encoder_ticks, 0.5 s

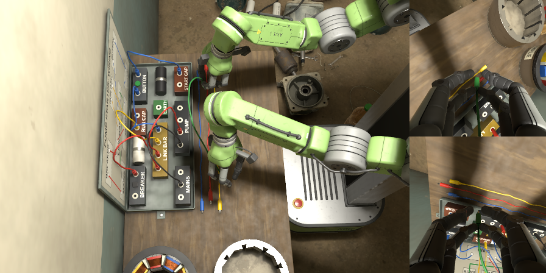R joints -11 -18 63 74 131 134 32, 508 -115 138, 22 5 -97, -32 95 -2, 13, tips 18 -14 147, 18 14 147, -18 10 146, -18 -8 146. L joints -18 -16 72 51 92 152 0, 469 172 117, -3 41 -91, 59 74 32, 12, tips 18 14 147, 18 -14 147, -18 -10 147, -18 7 147. Torso joints 752. Base. Camera 513 462 1274, 1 -33 -94, -100 2 -2
1928,1841,2770,2890,3538,3575,2413,13,18,-14,147,18,14,147,-18,10,146,-18,-8,146,1843,1864,2870,2624,3093,3775,2047,12,18,14,147,18,-14,147,-18,-10,147,-18,7,147,752,0,0,2048

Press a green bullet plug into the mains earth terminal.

1912,2159,2563,2705,3625,3422,2600,13,18,-14,147,18,14,147,-22,-1,141,-21,0,143,1940,1886,2693,2935,3346,3719,2315,13,18,14,147,18,-14,147,-18,-1,143,-18,-2,142,752,0,0,2048
